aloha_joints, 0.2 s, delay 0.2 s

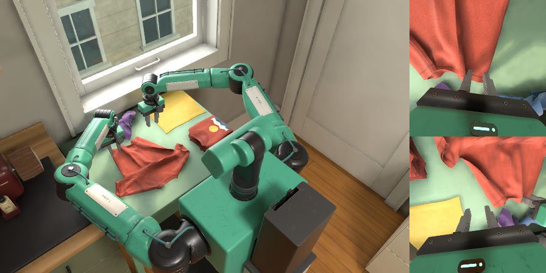R joints 100 23 -103 75 104 -80 51, 694 -94 864, 0 9 -100, 1 100 9, 33. L joints 92 16 -105 63 -82 78 -143, 731 97 775, 0 -1 -100, 15 99 -1, 26. Torso joints 490. Base. Camera -249 412 1912, 51 -44 -74, -65 -76 1
[1.605, 0.286, -1.824, 1.101, -1.426, 1.365, -2.500, 0.24, 1.746, 0.396, -1.796, 1.315, 1.821, -1.388, 0.891, 0.30, 0.490, 0.000, 0.000, 0.000]

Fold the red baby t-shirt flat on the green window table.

[1.604, 0.285, -1.824, 1.100, -1.426, 1.364, -2.500, 0.19, 1.746, 0.396, -1.796, 1.314, 1.821, -1.389, 0.890, 0.30, 0.489, 0.000, 0.000, 0.000]
